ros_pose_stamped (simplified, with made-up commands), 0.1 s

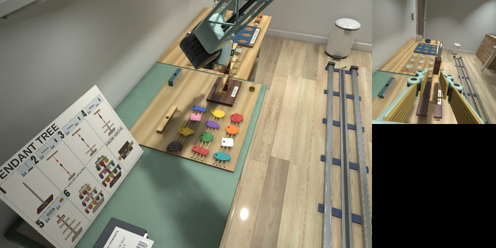R 907 -272 1111, 19 -86 -47, -98 -22 0, 36. Base. Camera 479 644 1656, 40 -61 -68, -84 -55 0
pose: {position: {x: 0.9067, y: -0.2721, z: 1.1109}, orientation: {x: 0.669, y: -0.537, z: 0.401, w: 0.323}}
gripper: {position: 0.0361}
base: {forward: 0.0000, left: 0.0000, turn_left: 0.000}

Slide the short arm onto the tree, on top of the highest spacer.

pose: {position: {x: 0.9232, y: -0.2351, z: 1.1049}, orientation: {x: 0.699, y: -0.566, z: 0.338, w: 0.276}}
base: {forward: 0.0000, left: -0.0002, turn_left: 0.000}
